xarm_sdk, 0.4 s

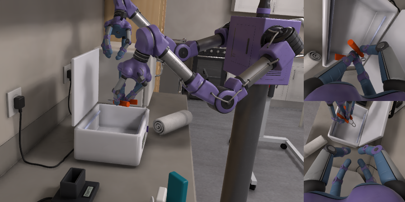R 746 29 344, 15 52 -84, 76 -61 -24, 39, tips 0 -29 179, 29 0 178, 0 29 178, -29 0 178. L 726 271 196, 29 -15 -94, 67 74 9, 52, tips 0 36 177, 7 0 182, 0 -36 176, -6 0 182. Camera 871 1412 546, -21 -93 -29, -98 20 8
right.set_servo_cartesian([745.6, 28.8, 344.4, -164.2, -28.8, 43.3])
right.set_gripper_position(169)
right.move_thumb(0.0, -29.5, 179.0)
right.move_index(29.0, 0.0, 178.4)
right.move_middle(0.0, 29.0, 178.4)
right.move_ring(-29.0, 0.0, 178.4)
left.set_servo_cartesian([726.0, 270.5, 196.3, 174.5, 18.5, 135.9])
left.set_gripper_position(224)
left.move_thumb(0.0, 35.6, 176.8)
left.move_index(6.8, 0.3, 182.2)
left.move_middle(0.1, -35.5, 176.3)
left.move_ring(-5.6, 0.0, 181.7)

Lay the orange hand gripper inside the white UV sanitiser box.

right.set_servo_cartesian([745.6, 28.6, 344.4, -164.1, -28.8, 43.3])
right.set_gripper_position(170)
right.move_thumb(0.0, -30.1, 178.3)
right.move_index(29.3, 0.0, 178.6)
right.move_middle(0.0, 29.3, 178.6)
right.move_ring(-29.3, 0.0, 178.6)
left.set_servo_cartesian([751.9, 256.5, 140.7, 178.2, 16.5, 121.9])
left.set_gripper_position(159)
left.move_thumb(0.0, 21.1, 170.4)
left.move_index(-32.0, 0.4, 157.0)
left.move_middle(-0.1, -15.1, 167.2)
left.move_ring(31.4, 0.3, 157.8)
